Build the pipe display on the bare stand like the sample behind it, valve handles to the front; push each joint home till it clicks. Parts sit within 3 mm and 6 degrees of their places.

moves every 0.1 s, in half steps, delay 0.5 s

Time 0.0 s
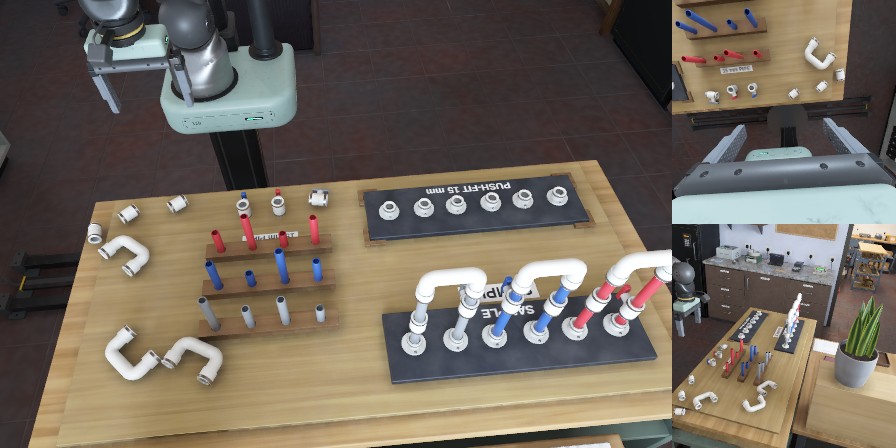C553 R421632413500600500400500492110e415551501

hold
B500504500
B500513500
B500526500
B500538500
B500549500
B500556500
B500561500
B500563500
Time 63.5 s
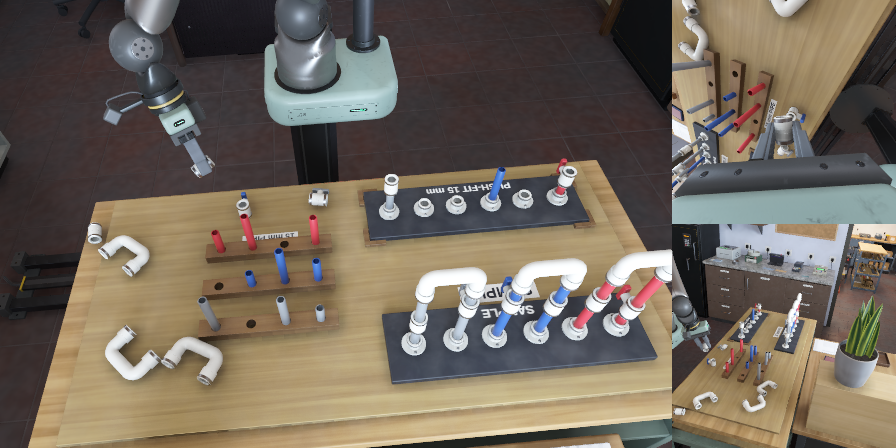C553 R442663406530593477461534586023e464556482

R617496503507510470500
R617496503509510471500
R615496502509510471500
R617496503509508471500
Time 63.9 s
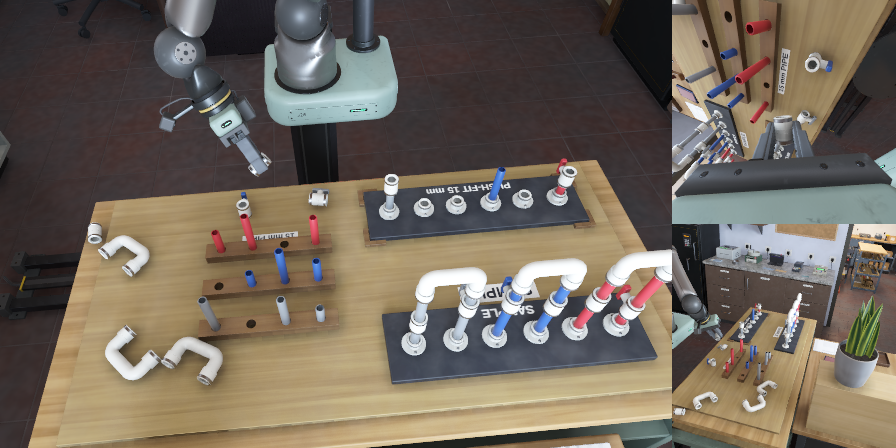C553 R468662407547585476477538590023e468555485

R617496503509508471500
R617496503511508472500
R615496502511508472500
R615494502512506470500
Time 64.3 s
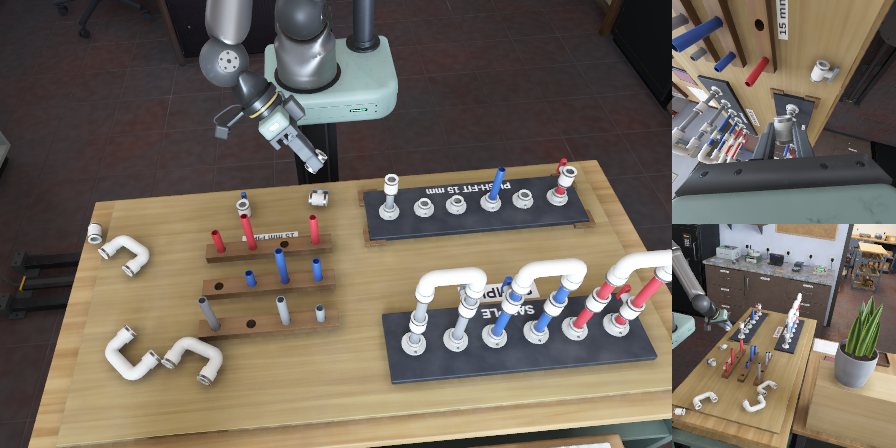C553 R494662407563574477493535593023e471555484

R614494503512506470500
R615494502513506473500
R615494502513504473500e511520451
R615494502514504471500
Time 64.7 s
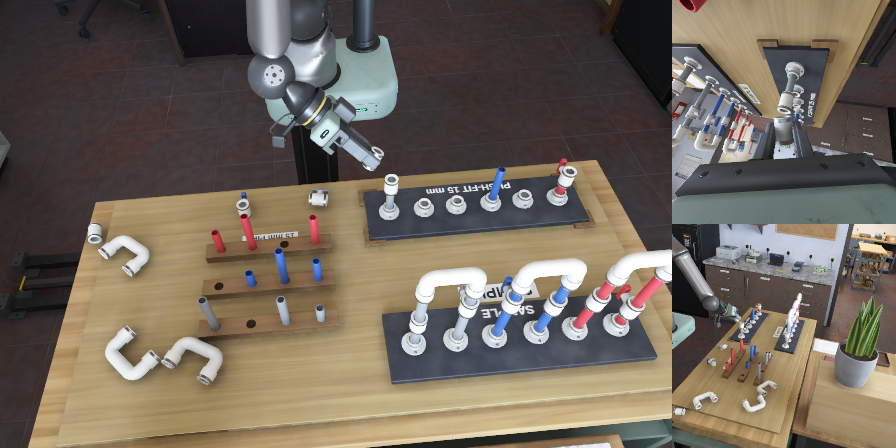C553 R520661407576561478506528596023e474557479

R611494501514504471500
R604498502512502474500
R590504502512502477500
R565514502510502482500
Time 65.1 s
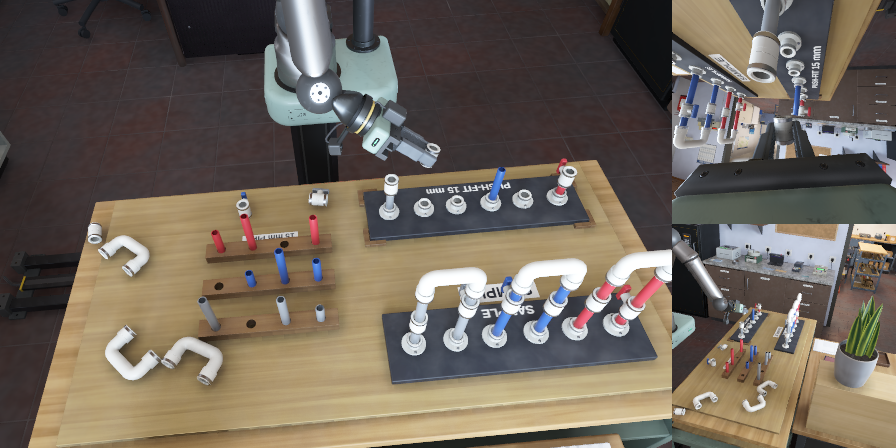C553 R546660407587546480514516598023e477560470

R541520500504500489500
R519518499
R505514498
hold
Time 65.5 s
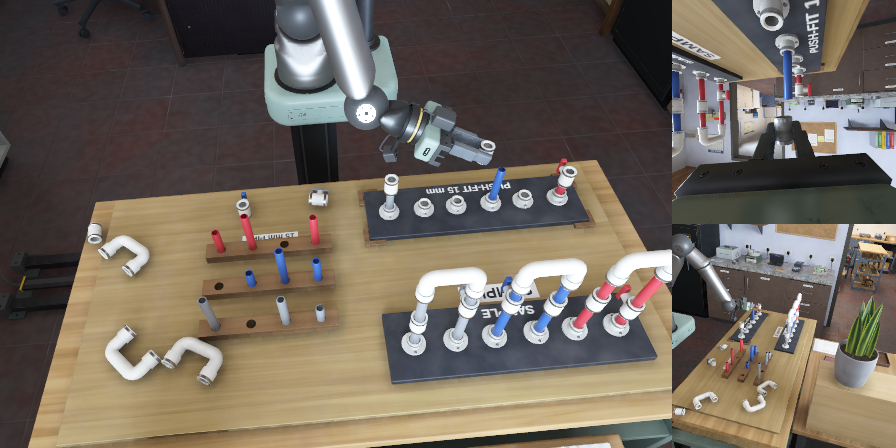C553 R568659407594530482518503598023e481567457

hold
hold
hold
hold
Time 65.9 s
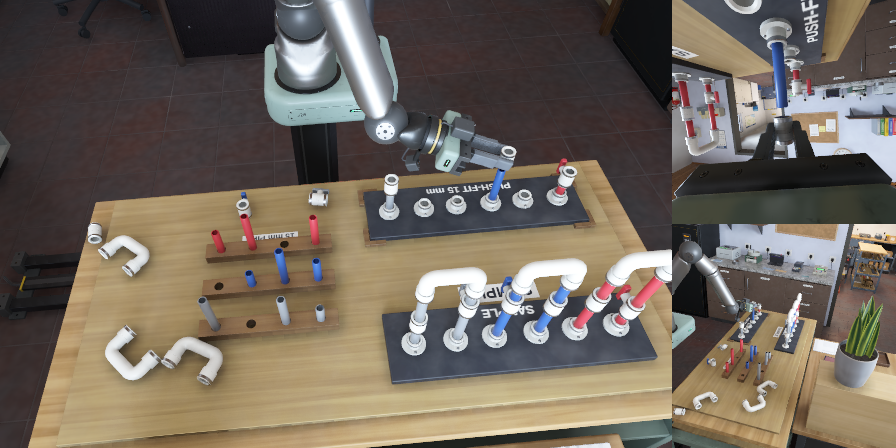C553 R574663407595525482518500598023e484572451

R499508502
R497514501
R497518501
R500522500
R500528500502500501500
R500534500501500503500
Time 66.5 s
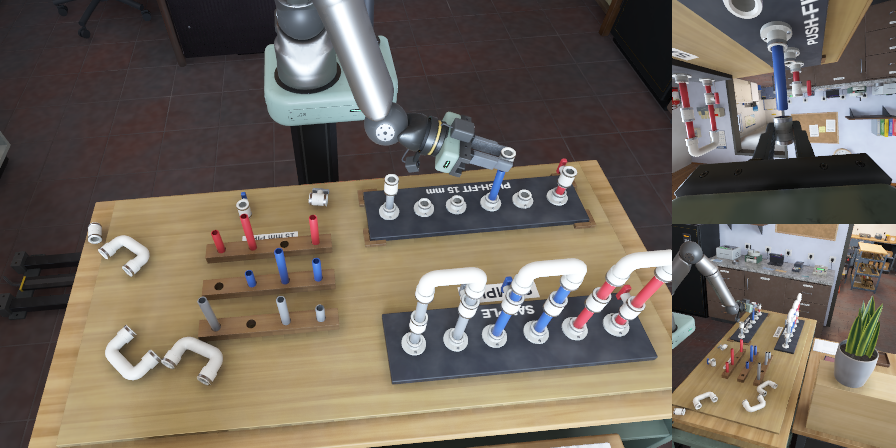C553 R574664407595525482518500598023e484572450

R500534500500500504500
R500542500502502508500
R497544501
R498542499505500512500
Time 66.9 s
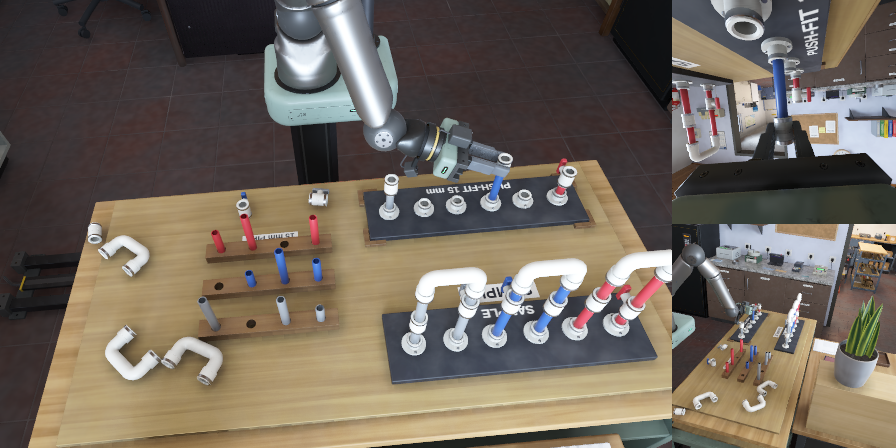C553 R574669408595526483518500598023e484575447

hold
hold
R500520500504500509500
R500502500503500506500
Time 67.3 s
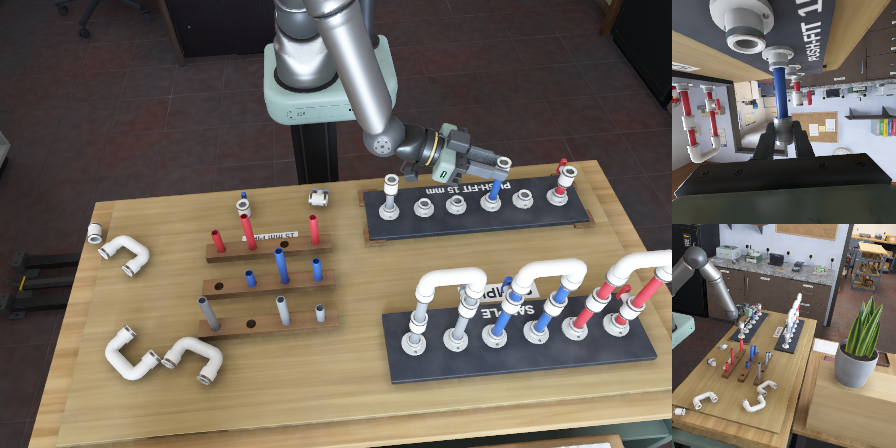C553 R574670408596523482519501598023e485577444

R500498500
hold
R500498500502500501500
hold
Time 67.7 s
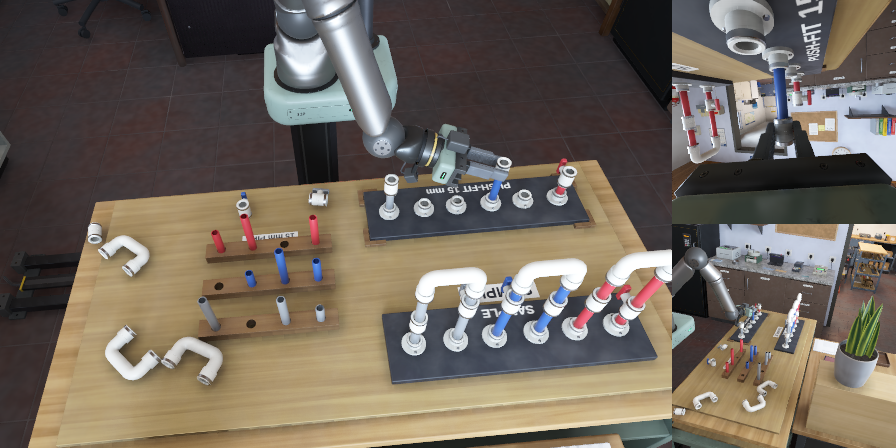C553 R574670408596523482518500598023e484577444

R500498500500500500512
hold
R499500502502500501500
hold
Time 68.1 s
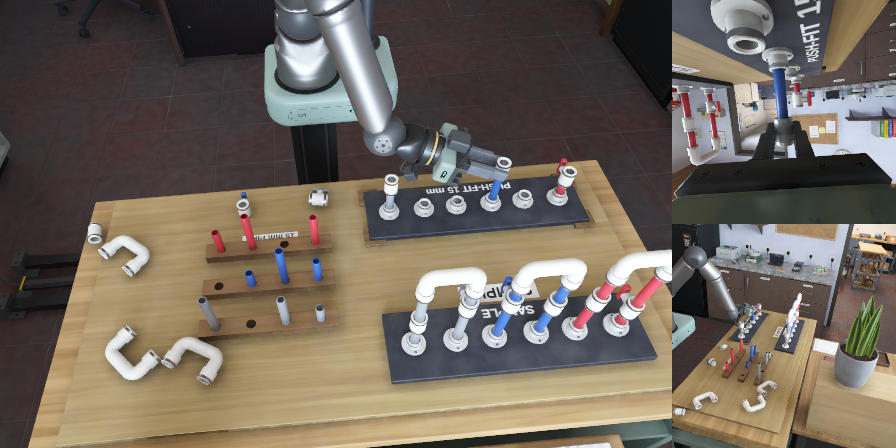C553 R574670408595525482518500598023e484576446

R498500499
R496490500
R488480500
R474468502500500504500
